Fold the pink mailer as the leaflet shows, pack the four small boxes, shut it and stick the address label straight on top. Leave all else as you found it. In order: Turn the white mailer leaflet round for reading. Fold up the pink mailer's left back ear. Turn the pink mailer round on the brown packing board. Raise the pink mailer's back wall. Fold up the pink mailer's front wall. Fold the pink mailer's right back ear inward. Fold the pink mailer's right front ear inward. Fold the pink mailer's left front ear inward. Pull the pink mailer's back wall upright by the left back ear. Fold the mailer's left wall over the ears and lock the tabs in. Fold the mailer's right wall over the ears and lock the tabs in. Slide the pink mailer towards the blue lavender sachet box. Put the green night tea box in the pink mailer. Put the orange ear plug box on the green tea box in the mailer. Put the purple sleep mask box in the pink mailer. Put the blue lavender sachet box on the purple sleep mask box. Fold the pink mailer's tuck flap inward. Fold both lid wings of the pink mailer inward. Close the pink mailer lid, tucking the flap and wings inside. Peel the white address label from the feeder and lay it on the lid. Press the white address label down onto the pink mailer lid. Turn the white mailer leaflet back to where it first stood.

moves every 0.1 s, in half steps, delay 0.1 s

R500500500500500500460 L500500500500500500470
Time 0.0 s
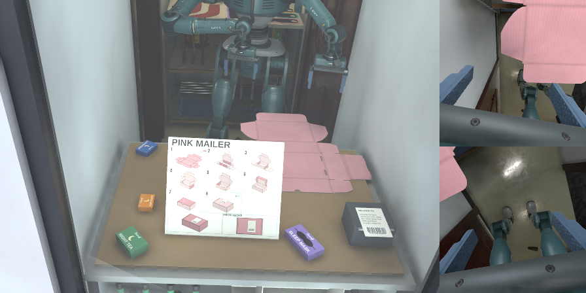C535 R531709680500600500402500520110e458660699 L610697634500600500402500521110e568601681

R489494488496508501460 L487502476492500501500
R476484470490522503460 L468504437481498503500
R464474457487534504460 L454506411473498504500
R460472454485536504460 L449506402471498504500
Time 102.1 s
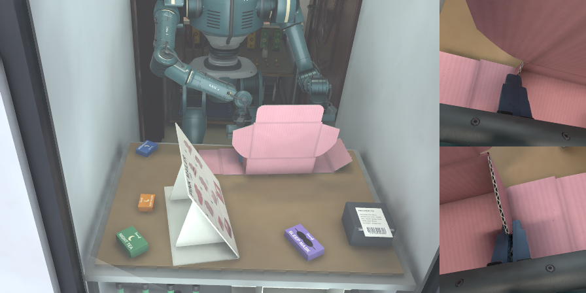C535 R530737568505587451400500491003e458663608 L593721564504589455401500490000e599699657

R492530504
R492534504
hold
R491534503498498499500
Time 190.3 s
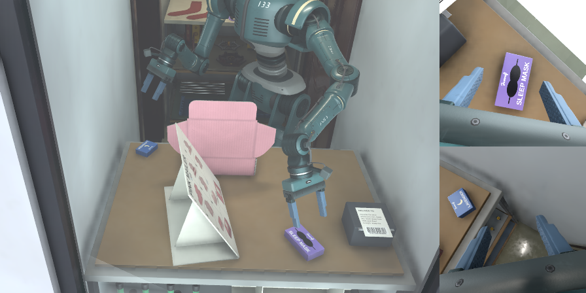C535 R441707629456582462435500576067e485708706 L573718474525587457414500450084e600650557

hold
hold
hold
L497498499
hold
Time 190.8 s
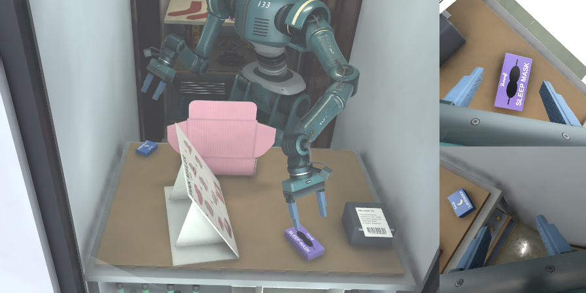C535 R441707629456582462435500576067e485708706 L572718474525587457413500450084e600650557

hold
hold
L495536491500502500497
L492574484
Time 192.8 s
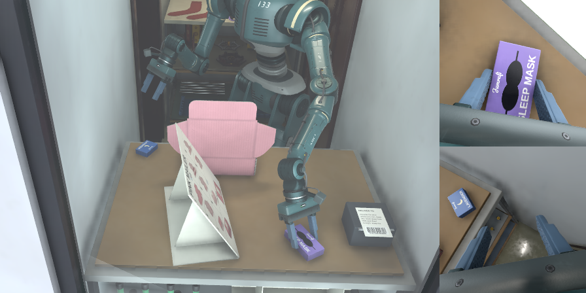C535 R441707629456582462435500576067e485708706 L571737471524587457412500452058e587661558

L500500500500500500497
hold
L500500500500500500497
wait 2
L500500500500500500497
L500498500
L500488500
L502474499
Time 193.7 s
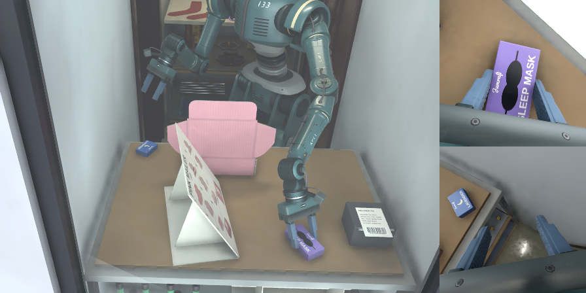C535 R441707629456582462435500576067e485708706 L571737472524587457412500452056e587661558

L502460499
L498448505
L485436531511500500500e540458492
L476428559521500499500
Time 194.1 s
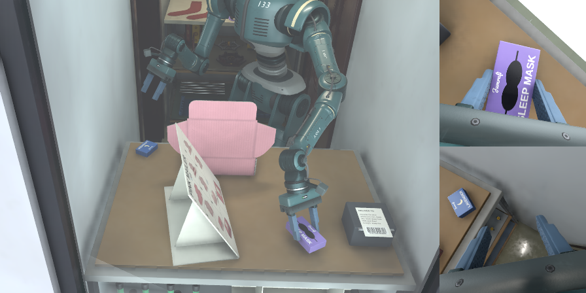C535 R441707629456582462435500576067e485708706 L571728472524587457412500452056e593657557

L471424574525500500500
L467424575527500503500
L466422571529502505500
L465418570531504508500
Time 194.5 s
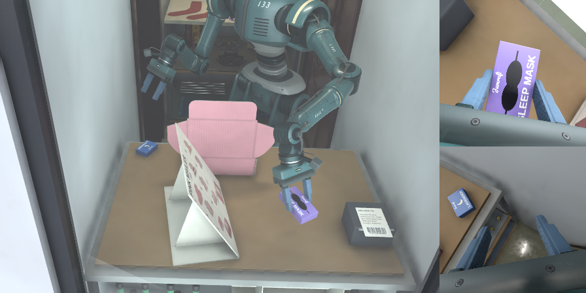C535 R441707629456582462435500576067e485707706 L565712487523594473412508453056e601648557

L466414565530506513500
L467414563527508518500
L471418569526512520500
L479424578524514521500
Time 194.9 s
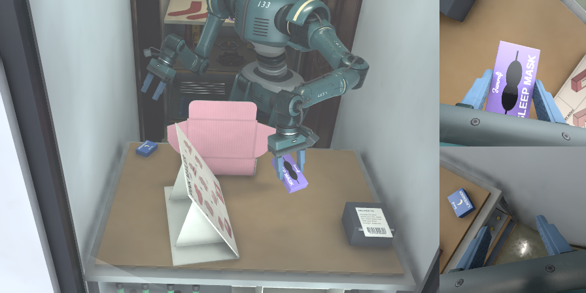C535 R441707629456582462435500576067e485707706 L558694500512599491409507459056e605643557

L484432588521514518500e544478512
L489440595520512514500e545476514
L491450601517512511500e541484515
L492456604515512507500
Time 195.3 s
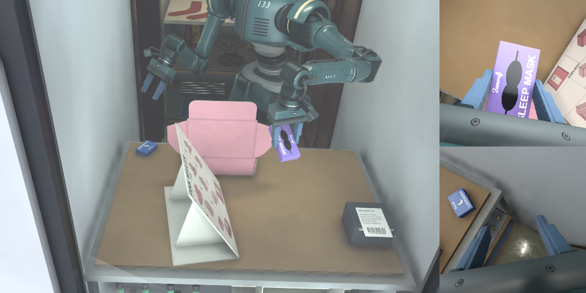C535 R441707629456582462435500576067e485707706 L555681519500600504405501468056e614638559

L491462607514512504500
L489464608511510502500
L489470608510510503500
L488476610509510501500
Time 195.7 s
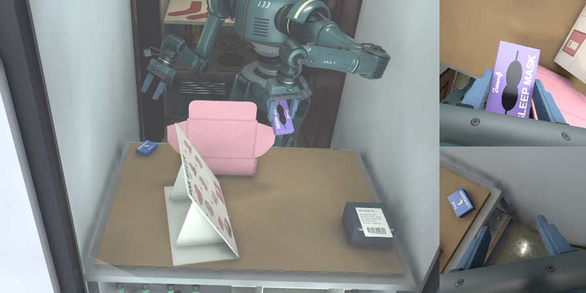C535 R441707629456582462435500576067e485707706 L553673541498599512403501476056e620636562

L484482610506510500500
L479488609504510499500
L476498606499510498500
L470510602495510498500
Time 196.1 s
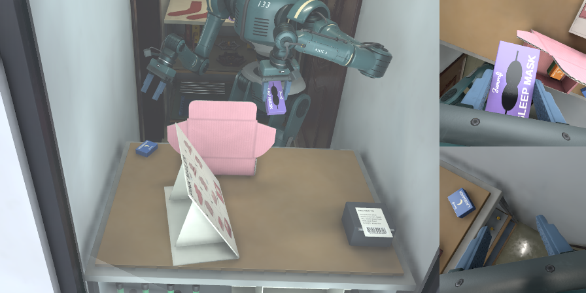C535 R441707629456582462435500576067e485707706 L549669563499599514401501483056e622636563

L459530589487510498500e450504477
L451550572478510497500e433508473
L448568544470510498500
L447580517466508499500
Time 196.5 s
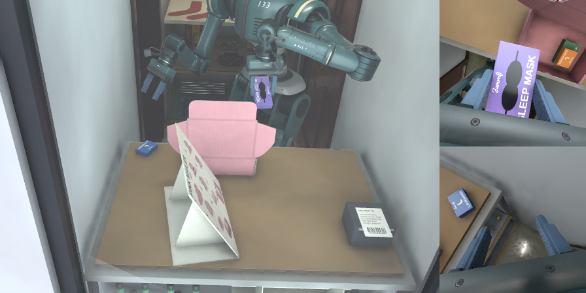C535 R441707629456582462435500576067e485708706 L541677580502600501401502490056e612637558

L449584493464506500500
L450584477464506500500
L453584468464504500500
L453586462462504501500
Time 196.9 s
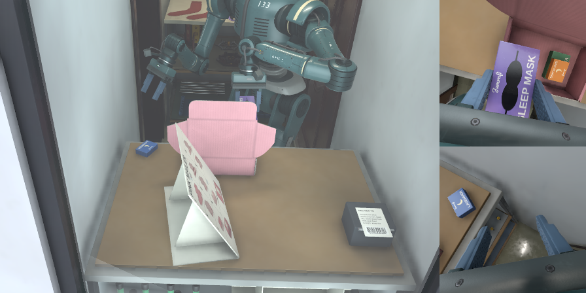C535 R441707629456582462435500576067e485708706 L530695578503597475400501494056e596644555

L455584456462504501500
L458578458465504502500
L473550471477502502500
L491520486
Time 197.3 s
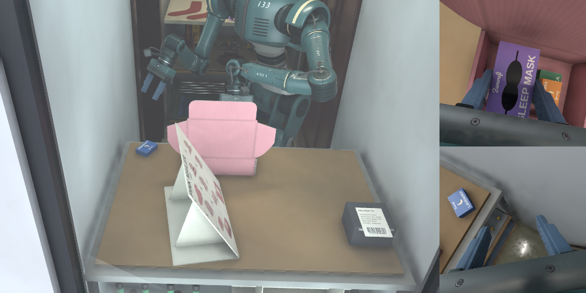C535 R441707629456582462435500576067e485708706 L521711570501588452400500497056e584653556

hold
hold
hold
hold
L501538502e496506501
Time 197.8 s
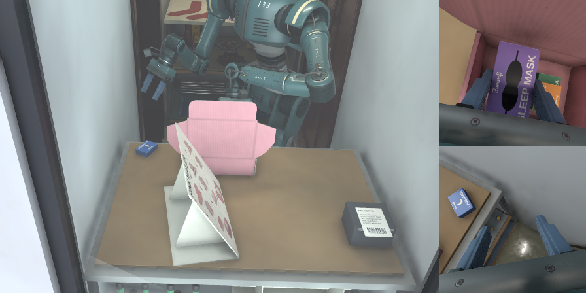C535 R441707629456582462435500576067e485708706 L521712569501587450400500497056e583655557

L502576506
L503596508
L503592508500502500500
L502570506
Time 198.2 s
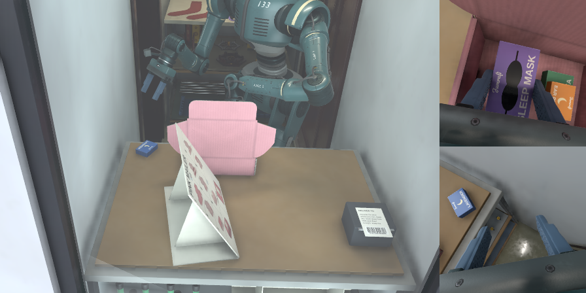C535 R441707629456582462435500576067e485708706 L521725570502587450400500497056e582659558

L501546504500502500517
L498522501
hold
hold
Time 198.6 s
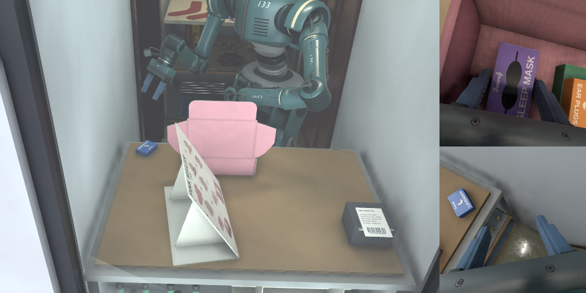C535 R441707629456582462435500576067e485708706 L522736570501587450400500498069e581664560

hold
hold
R481506524 L500456500e501476491
R462510547 L500414500e505460485
R450512562 L498392501e505456485
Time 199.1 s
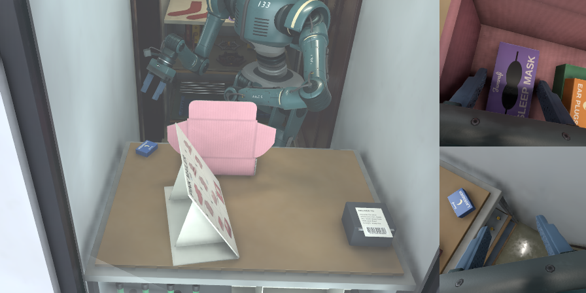C535 R440708630456582462434500576067e484708707 L522733570501587450400500498073e581663559

R455512558 L490402501500500500503e496460489
R472508535 L456432507500508500500
L420464513499514498500
R498502501 L400490516499518498500
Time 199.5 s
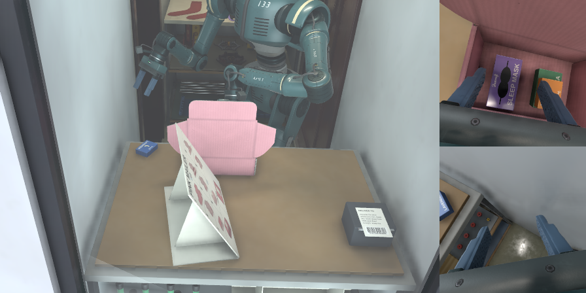C535 R431710641456582462434500575067e483707717 L518714571499587450400499500076e580655557

L393500516500520500500
L393504516501520502500e421498522
L394504518500520500500
L394506518500520500500
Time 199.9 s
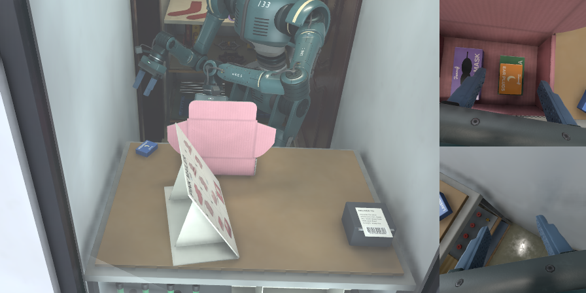C535 R431710641456582462435500576067e483708717 L496713574494587451401500513076e562655561

L392506519501520502500
L393506516499520503500
L393506516498520501500
L393508516500520500500e431494550
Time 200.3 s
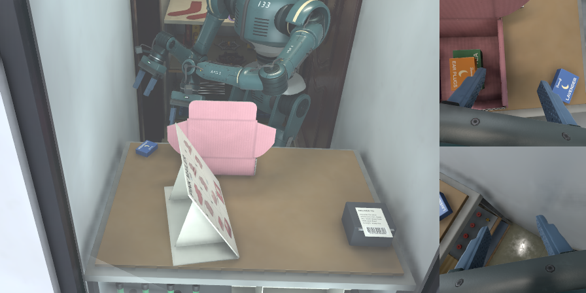C535 R431710641456582462435500576067e483708717 L474714578487587452404500527076e546656568

L393510516501520502500e432492554
L395516514501520502500
L403520513501520502500
L437514507
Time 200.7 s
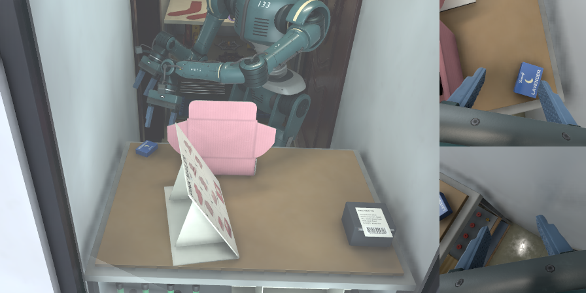C535 R431710641456582462435500576067e483708717 L452716581481587455408501540076e532655580

hold
hold
hold
hold
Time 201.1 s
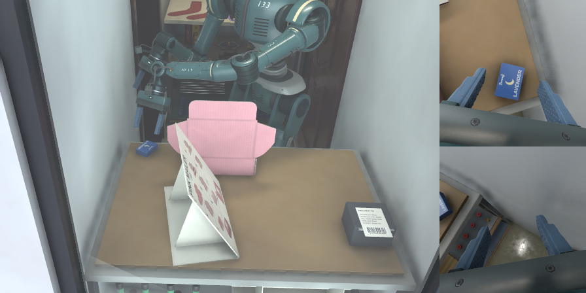C535 R431710641456582462435500576067e483708717 L444718582478587456411500545076e527656586

hold
hold
L500502500
hold
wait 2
